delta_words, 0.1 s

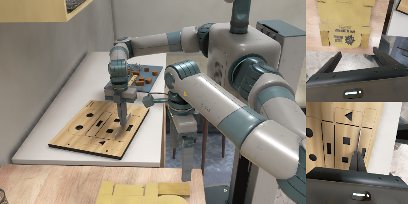R -150 717 1070, 0 100 0, 96 0 -28, 1. L 63 554 632, 0 100 0, -16 0 99, 128. Base. Camera 761, -1 50 87, 100 3 0

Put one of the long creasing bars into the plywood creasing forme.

R down 10 close 1 L right 0 B500500500
